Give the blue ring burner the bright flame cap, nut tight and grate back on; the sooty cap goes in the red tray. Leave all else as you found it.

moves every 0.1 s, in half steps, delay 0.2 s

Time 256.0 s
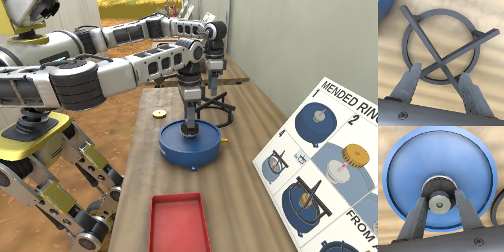C531 R503591407500600500501500600041e450541357 L525587461500600500491500600056e470535508

R500502500500612500500
R500500500500612500500
R500500500500612500500
R500500500500612500500
R500500500500614500500
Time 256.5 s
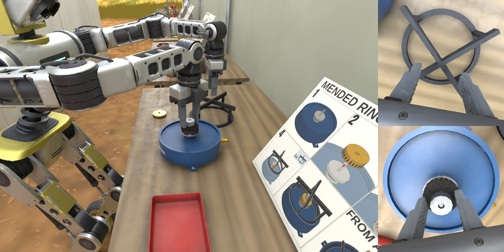C531 R503592407500600500587500549041e450541358 L525587461500600500491500600056e470535508

R500500500500614500500
R500500500500612500500
R500500500500612500500
R500498500500612500500
R500498500500612500500
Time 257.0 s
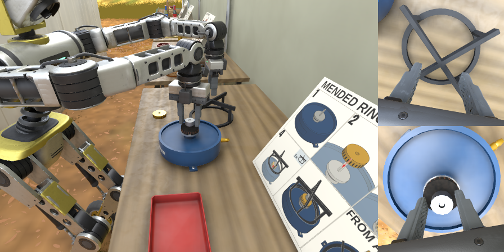C531 R503592407500600500586500449041e450540358 L525587461500600500491500600056e470535508

R500500500500612500500
R500500500499612499500
R500500500499612499500e500486503
R500500500500612500500
R500500500500614500500
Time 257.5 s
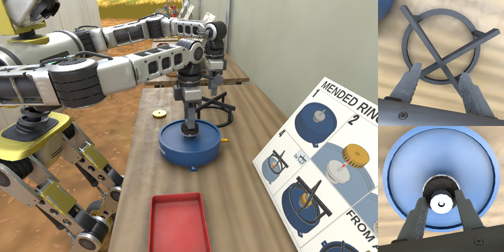C531 R503592407500600500500500400041e450539358 L525587461500600500491500600056e470535508

R500500500500614500500
R500500500500612500500
R500500500500612500500
R500500500500612500500
R500500500500612500500
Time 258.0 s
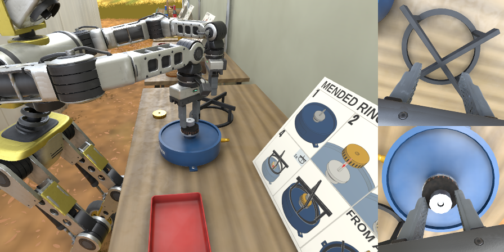C531 R503591407500600500413500450041e450537358 L525587461500600500491500600056e470535508

R500500500500612500500
R500500500500606500500
R500500500500566500500
R500500500500524500500
hold
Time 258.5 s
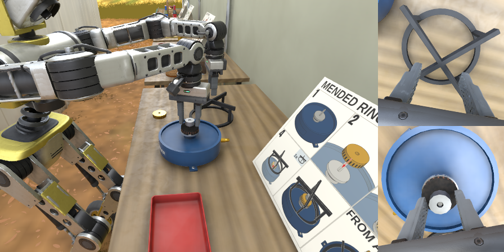C531 R503592407500600500407500537041e450536358 L525587461500600500491500600056e470535508

hold
R500500500500484500460
R500500500500464500500
R500500500500432500500
R499500501500402500500
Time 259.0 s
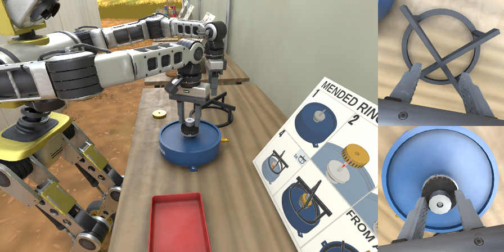C531 R503592407500600500404500528027e450536358 L525587461500600500491500600056e470535508

R499500501500390500500
R499500501500388500500
R499500501499388501500
R499500501499388501500
R499500501500386500500
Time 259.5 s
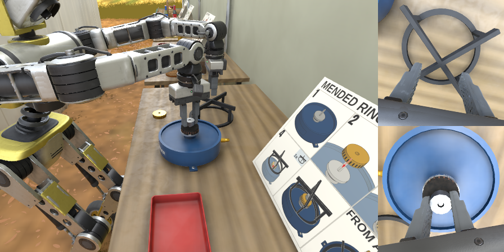C531 R503591407500600500423500436027e450538358 L525587461500600500491500600056e470535508

R499500501500386500500
R499500501499388501500
R499500501499388501500
R499500501500386500500
R499500501500386500500
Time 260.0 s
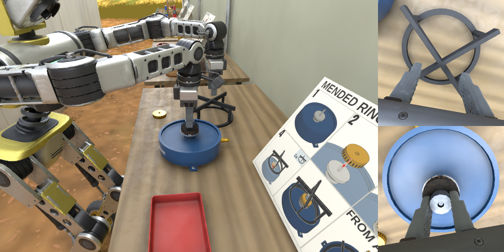C531 R503591407500600500517500401027e450539358 L525587461500600500491500600056e470535508

R500500503499388501500
R500500503500388500500
R500500503500386500500
R500500503500386500500
R500498503500388500500
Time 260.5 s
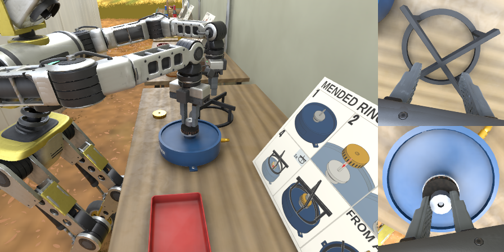C531 R503591407500600500594500465027e450540358 L525587461500600500491500600056e470535508

R500498503500388500500
R499496504500386500500
R497496503500386500500
R497494503500388500500
R497494503500388500500
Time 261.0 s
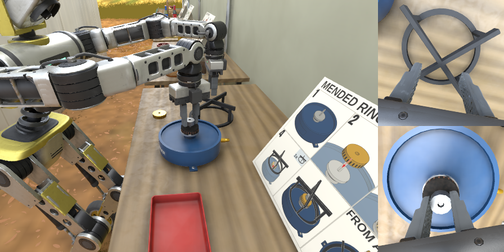C531 R503591407501600500577500564027e450540357 L525587461500600500491500600056e470535508

R497494503500386500500
R497494503500386500500
R497494503500388500500
R497494503500396500500
R497494503500432500500
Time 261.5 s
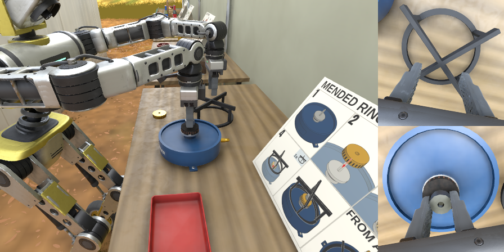C531 R503591407500600500484500599027e450541357 L525587461500600500491500600056e470535508

hold
hold
hold
R499494501500516500514
R499496501500536500500
